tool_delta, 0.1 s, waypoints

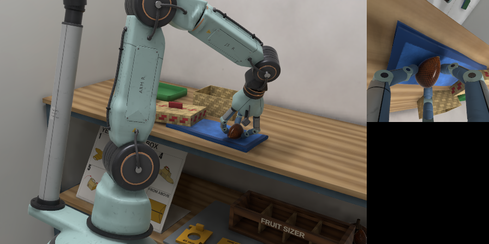R 180 496 1314, -18 89 41, -75 -40 53, 45, tips 0 -29 146, 28 17 146, -26 16 146. Base. Camera 536, 1 34 94, 100 -4 0

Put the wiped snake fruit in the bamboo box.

R497517497499510502484t500510496i487492495m511493496 B500500500
